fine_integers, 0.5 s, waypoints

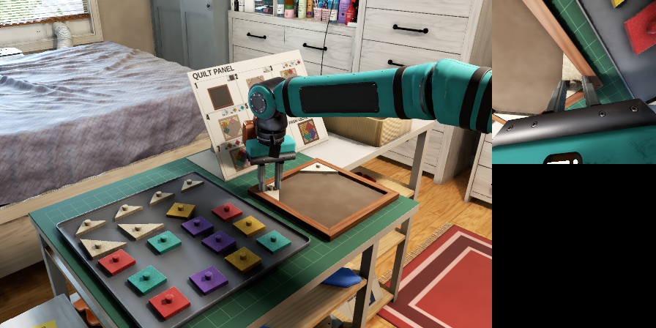R 786 97 888, 0 0 -100, 37 93 0, 30. Camera 92 699 1411, 71 -54 -45, -61 -79 -1
78585,9714,88842,5906,30835,-26,2969

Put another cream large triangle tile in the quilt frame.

78512,12407,91701,5916,30814,16,2969
